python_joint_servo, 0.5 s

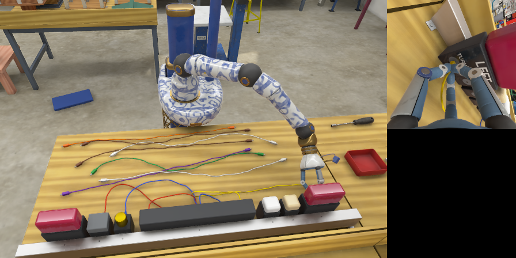R joints -46 70 7 58 90 -43 -5, 660 467 60, 85 2 -53, 27 -87 40, 3, tips 0 -8 146, 4 2 145, -15 6 146. Torso joints 525. Base. Camera 1137 -112 962, -69 10 -72, 13 99 2
arm.servo_j([-0.808, 1.227, 0.129, 1.019, 1.571, -0.754, -0.089])
arm.gripper.move(0.003)
arm.move_thumb(0.000, -0.008, 0.146)
arm.move_index(0.004, 0.002, 0.145)
arm.move_middle(-0.015, 0.006, 0.146)
torso.move(0.525)
base.move(0.000, 0.000, 0.000)

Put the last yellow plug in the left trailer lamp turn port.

arm.servo_j([-0.797, 1.262, 0.135, 0.961, 1.585, -0.752, -0.127])
arm.gripper.move(0.018)
arm.move_thumb(0.000, 0.014, 0.133)
arm.move_index(-0.020, -0.012, 0.124)
arm.move_middle(0.013, -0.008, 0.127)
